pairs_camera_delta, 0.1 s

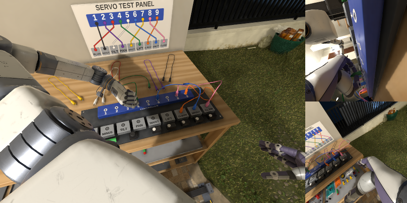R 351 178 399, -76 6 64, 51 -55 66, 96, tips 15 -12 123, 21 106 124, 4 106 125, -13 107 122, -28 104 102. L -66 -8 620, 88 13 45, -22 -74 64, 1, tips 18 -35 105, 19 -57 107, 6 -45 63, -10 -43 56, -22 -42 51. Base. Head 40 50. Camera 526, 0 -64 -77

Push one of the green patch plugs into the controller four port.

R: position x=+0 y=+0 z=+0 thumb thumb_x=+0 thumb_y=+0 thumb_z=+0 | L: position x=+0 y=+1 z=+2 rotation rx=+0.0 ry=-0.1 rz=+0.0 grip=-1 thumb thumb_x=+2 thumb_y=-14 thumb_z=-7 index index_x=+3 index_y=+12 index_z=-7 middle middle_x=+0 middle_y=+0 middle_z=+0 ring ring_x=+0 ring_y=+0 ring_z=+0 little little_x=+1 little_y=+1 little_z=+0 | base forward=+0 left=+0 turn_left=+0.0 | head pan=-0.2 tilt=-0.1
